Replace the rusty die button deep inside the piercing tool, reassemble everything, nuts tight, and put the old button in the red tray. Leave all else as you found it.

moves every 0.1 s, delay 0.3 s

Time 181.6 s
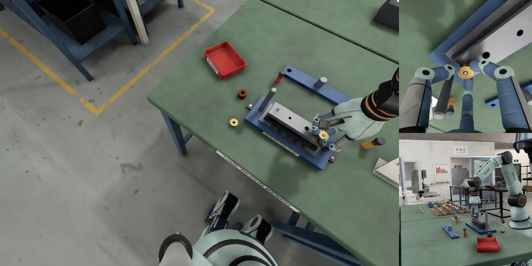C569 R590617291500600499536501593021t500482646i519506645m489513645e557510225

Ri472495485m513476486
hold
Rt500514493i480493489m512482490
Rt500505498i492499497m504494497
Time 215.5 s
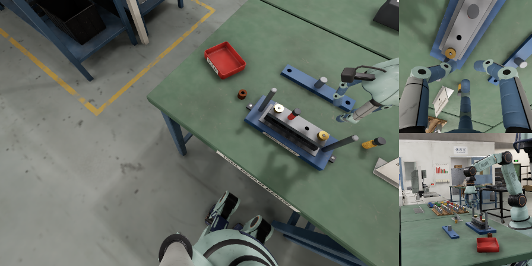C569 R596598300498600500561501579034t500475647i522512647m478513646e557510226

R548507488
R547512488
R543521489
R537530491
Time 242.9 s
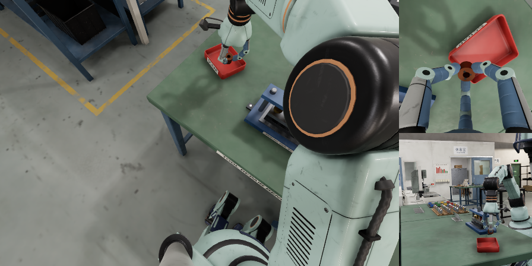C569 R525617366499599512561492579023t500482646i517510646m482510646e539538271

hold
hold
hold
R500505500
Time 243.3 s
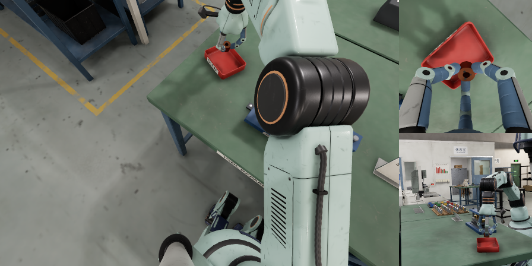C569 R524617377498599516561489578023t500482646i517510646m482510646e537553281

R501513499
R501521499
R501525500
R500523500
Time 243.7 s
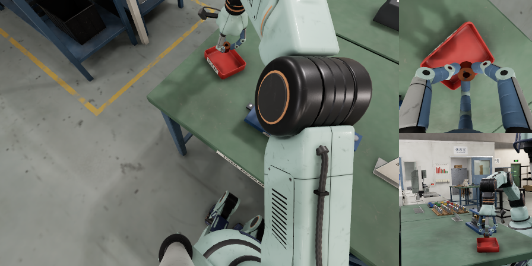C569 R524619378498599516561488578023t500482646i517510646m482510646e537553281

R500517500
R500510500
R500506500t500509496i488493494m513493494
Rt500503499i496498498m504498498
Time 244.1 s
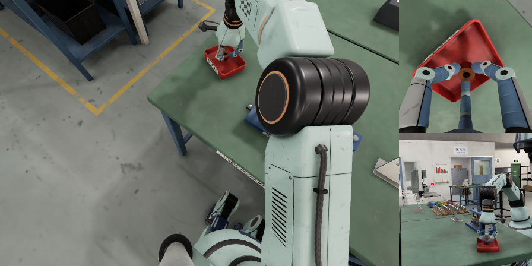C569 R525628377498599516561488578023t500482646i517510646m482510646e537554281

Rt500499500i501501500m499501500
Rt500497500i503502500m497502500
Rt500495500i504502500m496502500
hold
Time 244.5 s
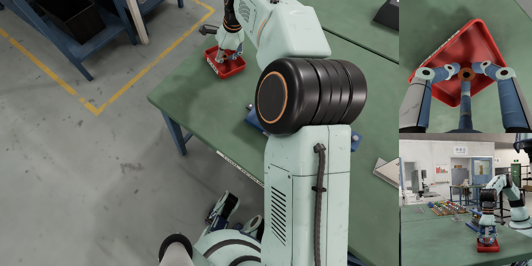C569 R525631377498599516561488578025t500481646i518511646m482511646e537554282

Rt500496500m498501500
Rt500497500
Ri501501501m499500501
hold
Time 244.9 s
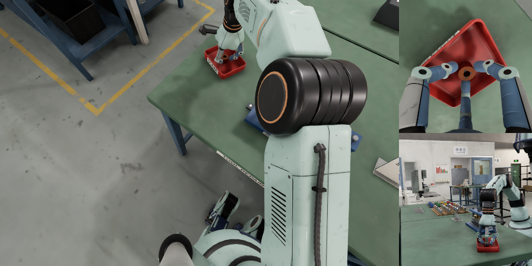C569 R525631377498599516561488578033t500476646i521512646m478513646e537554282

Rt500499501
Ri501500500m499500500
hold
R500499500
R500493499
R500485500
R499476500
R500469498
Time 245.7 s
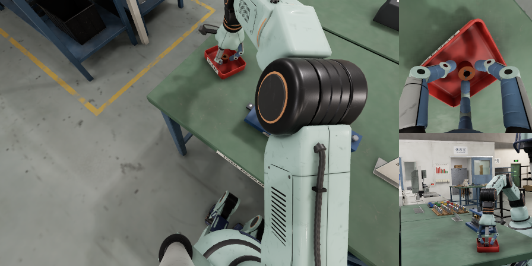C569 R525630377498599516561488578038t500473647i523513647m477513647e537554282

R501467488
R502467478
R502467473
R502468474
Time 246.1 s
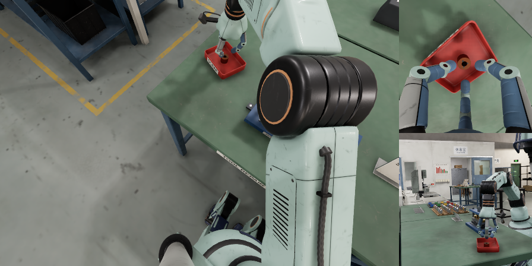C569 R525619376498599516561488578038t500473647i523513647m476513647e537552280

R502468474
R502470475
R501482485
R500494495
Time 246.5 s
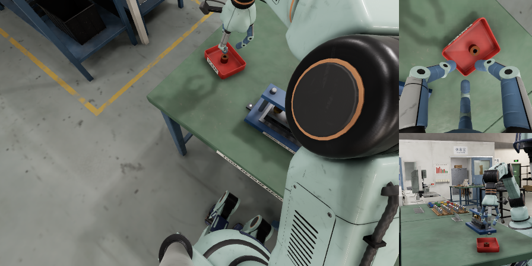C569 R526605365498599517561488578038t500473647i523513647m476513647e539537270

hold
hold
hold
hold
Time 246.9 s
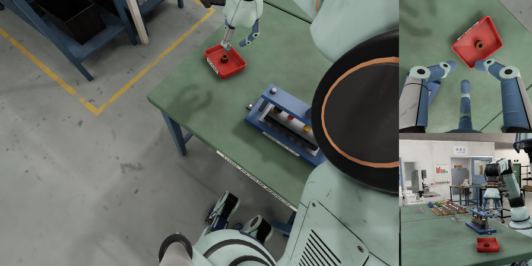C569 R526598360498599516561488578038t500473647i523513647m476513647e541530263

hold
hold
hold
hold
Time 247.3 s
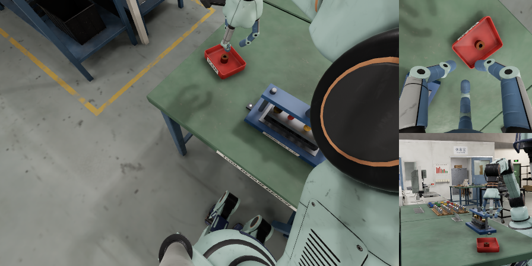C569 R526598360498599516561488578038t500473647i523513647m476513647e541530264

hold
hold
hold
